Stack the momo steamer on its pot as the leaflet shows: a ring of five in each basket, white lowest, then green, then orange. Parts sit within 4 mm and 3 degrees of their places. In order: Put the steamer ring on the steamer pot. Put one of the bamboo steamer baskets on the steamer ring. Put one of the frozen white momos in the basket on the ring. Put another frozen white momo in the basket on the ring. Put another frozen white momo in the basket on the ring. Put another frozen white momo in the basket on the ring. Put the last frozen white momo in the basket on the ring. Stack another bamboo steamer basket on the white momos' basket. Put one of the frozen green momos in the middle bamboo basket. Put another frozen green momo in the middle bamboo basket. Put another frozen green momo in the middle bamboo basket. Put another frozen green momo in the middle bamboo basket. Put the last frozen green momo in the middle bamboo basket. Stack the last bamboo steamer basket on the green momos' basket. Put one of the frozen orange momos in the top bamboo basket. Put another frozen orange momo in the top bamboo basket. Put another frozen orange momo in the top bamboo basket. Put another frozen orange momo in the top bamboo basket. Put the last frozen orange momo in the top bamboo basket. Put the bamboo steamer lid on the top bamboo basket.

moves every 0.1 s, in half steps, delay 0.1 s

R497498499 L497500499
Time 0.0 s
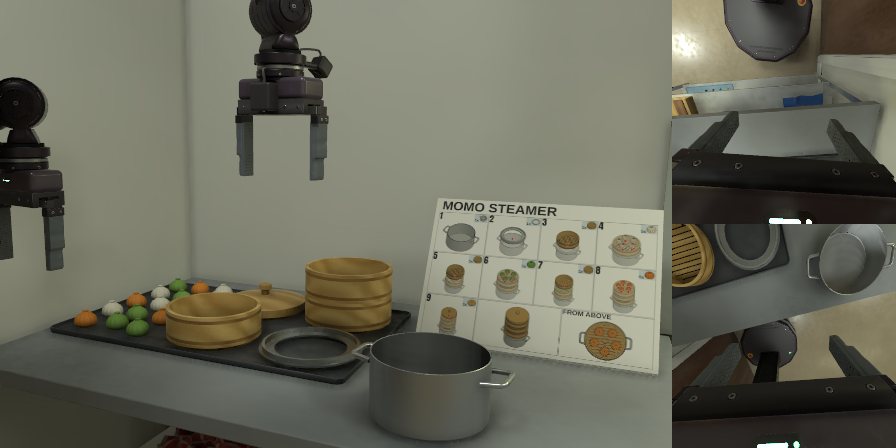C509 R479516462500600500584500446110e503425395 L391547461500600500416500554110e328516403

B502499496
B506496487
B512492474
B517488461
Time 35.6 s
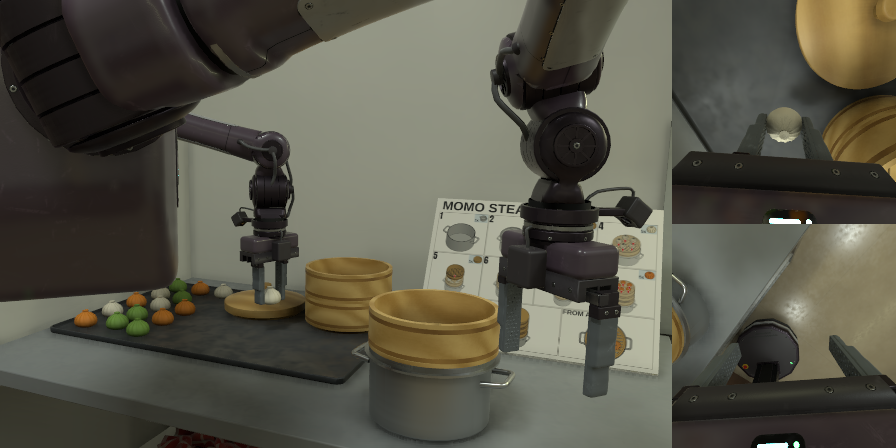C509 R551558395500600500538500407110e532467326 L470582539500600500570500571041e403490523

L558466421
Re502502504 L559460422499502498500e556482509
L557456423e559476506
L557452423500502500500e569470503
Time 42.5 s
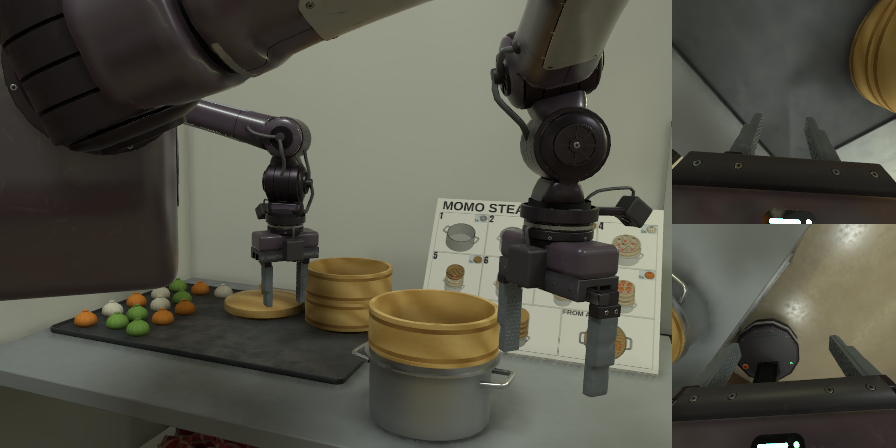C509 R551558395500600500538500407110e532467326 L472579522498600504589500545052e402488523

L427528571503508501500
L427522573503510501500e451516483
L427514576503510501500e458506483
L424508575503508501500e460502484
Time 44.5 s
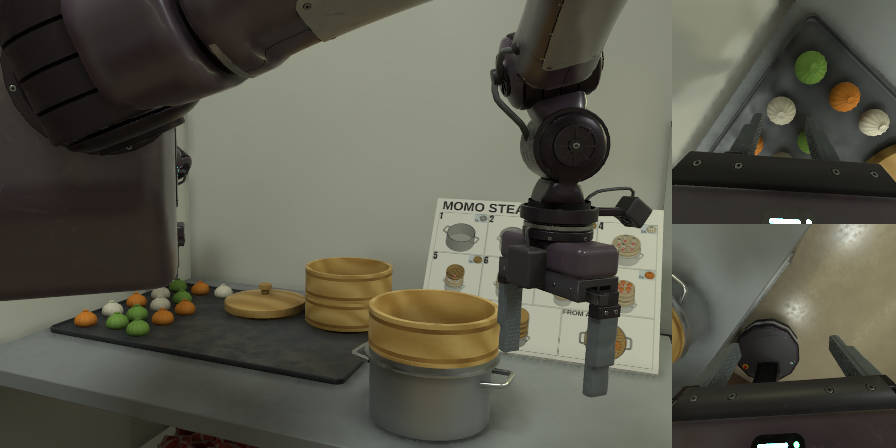C509 R551558395500600500538500407110e532467326 L396587603498600510598500518052e404495523

L498498496
hold
hold
hold
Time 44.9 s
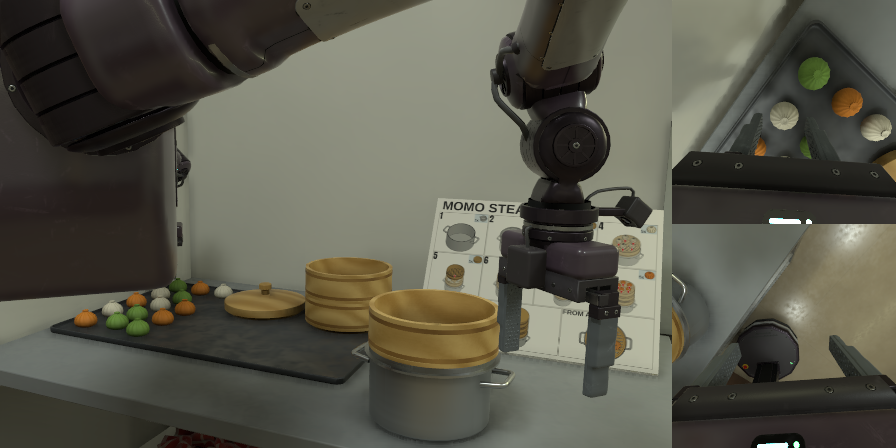C509 R551557395500600500538500407110e532467326 L395587604499599510598500518052e404495523

hold
L499512494
L499528494
L500536496
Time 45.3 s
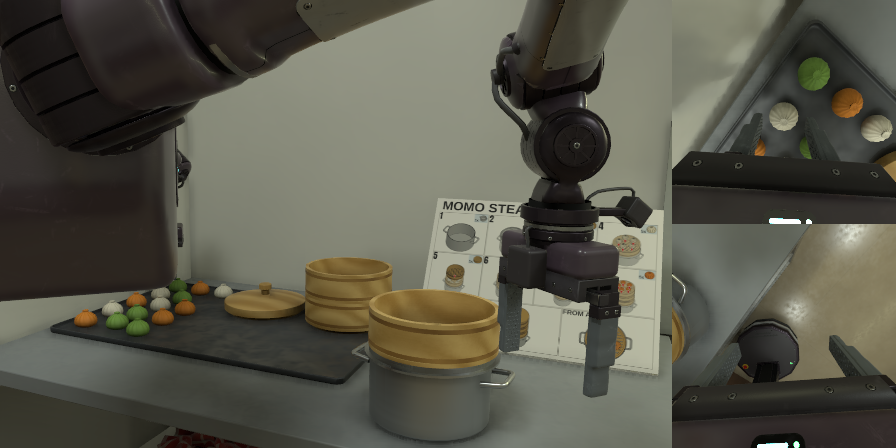C509 R551558395500600500538500407110e532467326 L395590603498599510598500518052e404496523

L501536497
L501528497
L500518496
L498508496
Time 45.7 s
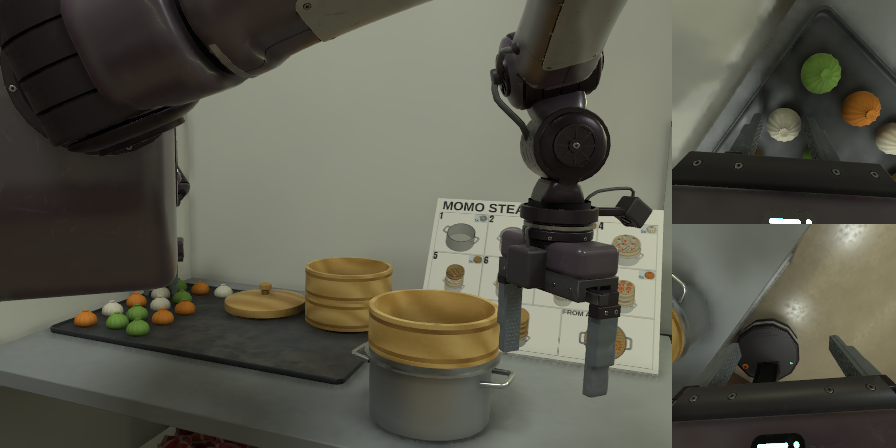C509 R551558395500600500538500407110e532467326 L396597604498599510598500518052e406499523

L498500496
hold
L500496496500500500460
L500496496500500500460
L500496496500500500460
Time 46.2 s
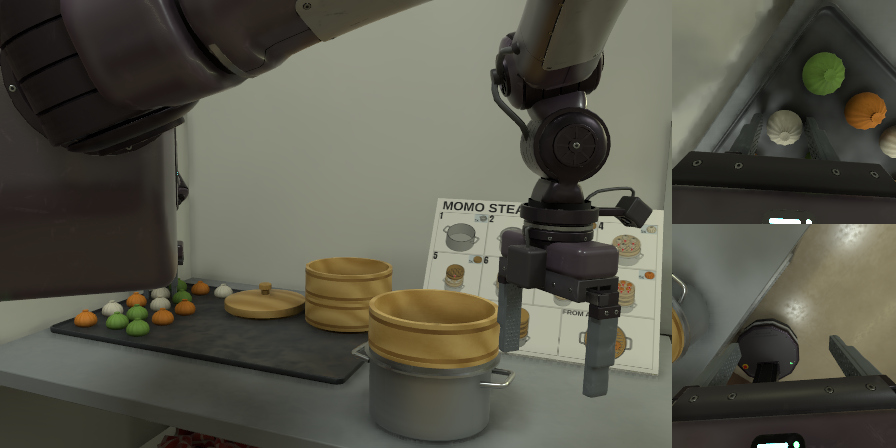C509 R551557395500600500538500407110e532467326 L396598603498599510598500518052e406500523

hold
L498498496500500500490
L498498496500500500490
L500494496501500502490
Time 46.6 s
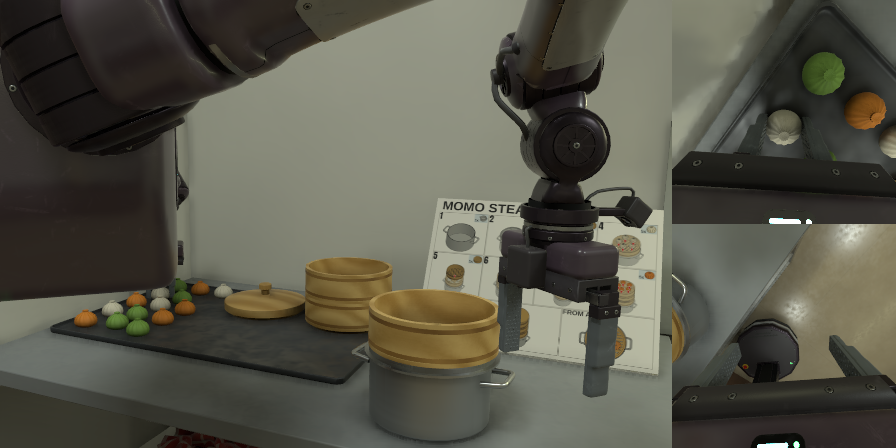C509 R551557395500600500538500407110e532467326 L395598604498600510598500518041e406500523

L501474497
L502452495
L511442483
L526446467
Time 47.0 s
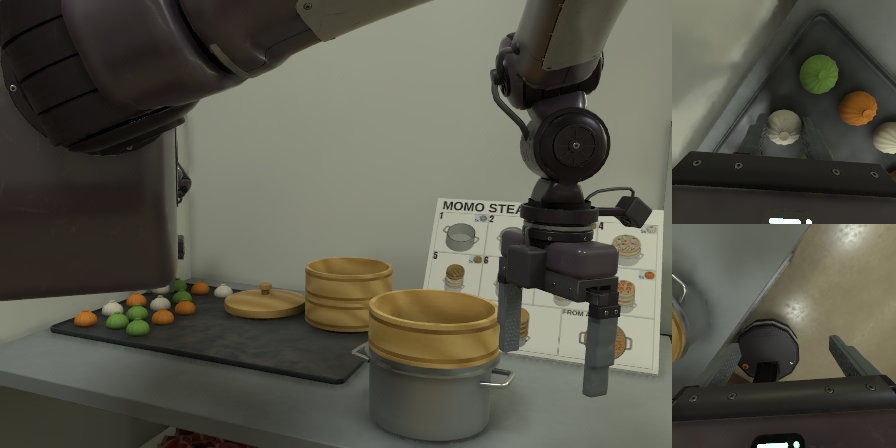C509 R551558395500600500538500407110e532467326 L397590603498599511598500518041e402494523

L548464444499500498500
L568480427
L576488420500502500500
L579494421
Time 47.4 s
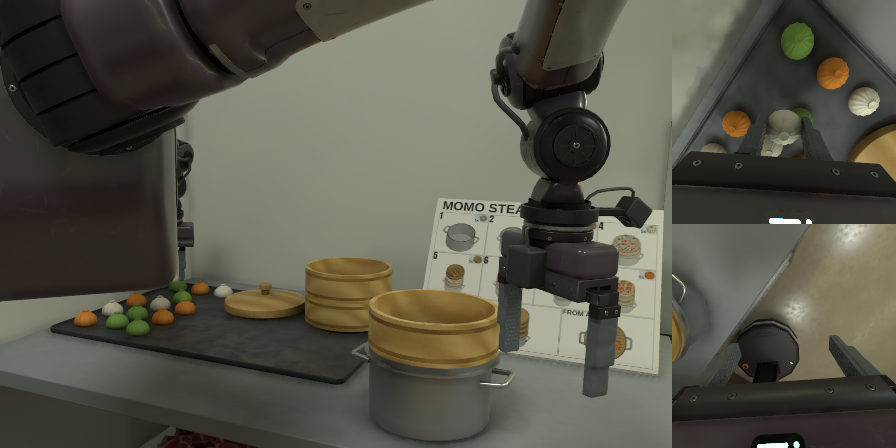C509 R551557395500600500538500407110e532467326 L410585589498599511598500518041e385491516

L579498421
L577500422
L576500420499502498500
L577498422
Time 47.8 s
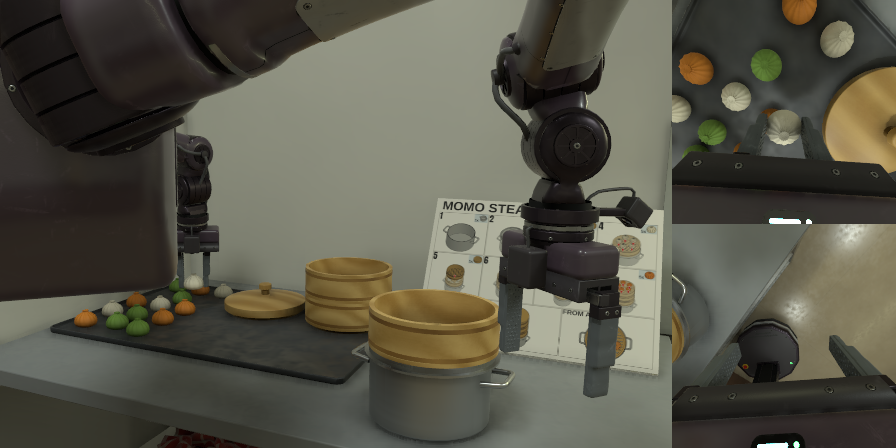C509 R551558395499600500538500407110e532467326 L426585574498599511598500517041e381491514

L577498422
L577498422498502501500
L577498422
L577498422
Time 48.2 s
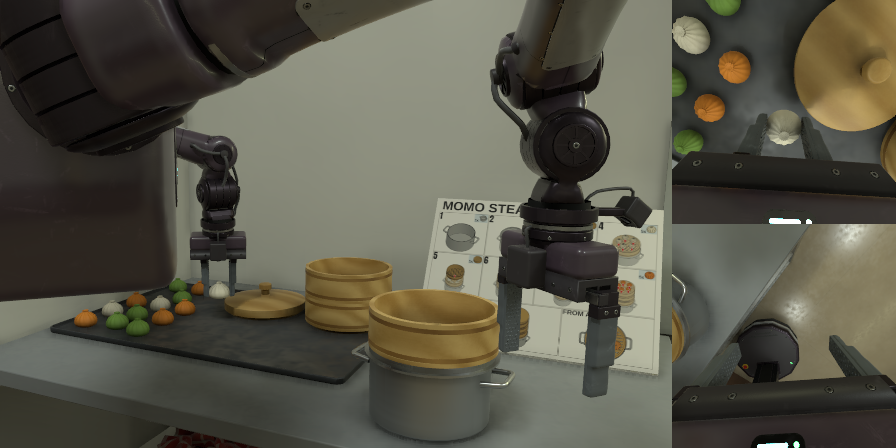C509 R551557395500600500538500407110e532467326 L443585557498599511599501516041e385491516

L577494422499502498500
L577488422
L576482425
L575476428
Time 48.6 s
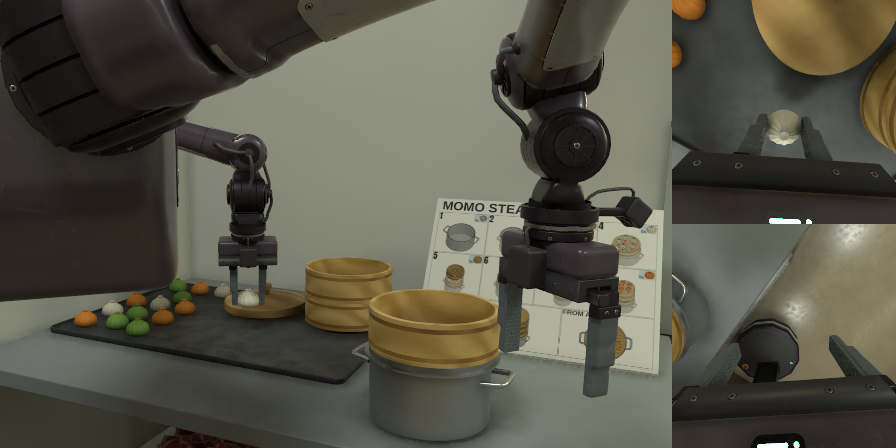C509 R551557395500600500538500407110e532467326 L460584540498599510599500515041e395490520

L575470428500502500500
Re502502504 L576464429e577486519
L574456430
L573450433500502500500
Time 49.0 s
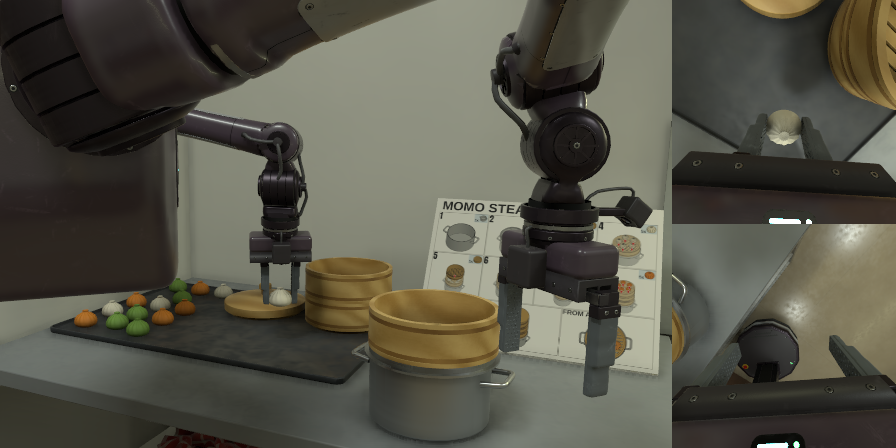C509 R551557395500600500538500407110e532467326 L480575523499599511599500514041e410488524

L571452432e589464503
L572452434e597446495
L572450434e592434486
L572452434500502500500e595432476
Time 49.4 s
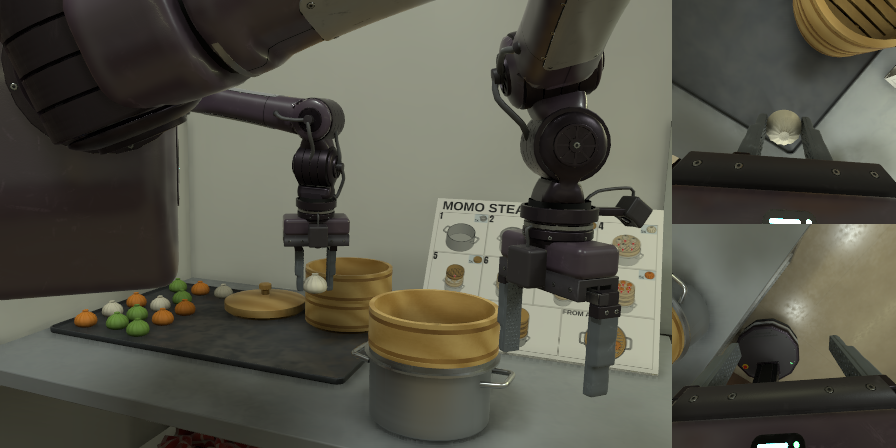C509 R551558395500600500538500407110e532467326 L494566510499599510599500513041e430477523

L572450434e594426463
L573454431e589430454
L570458430e585440447
L570464426499502498500e582456445
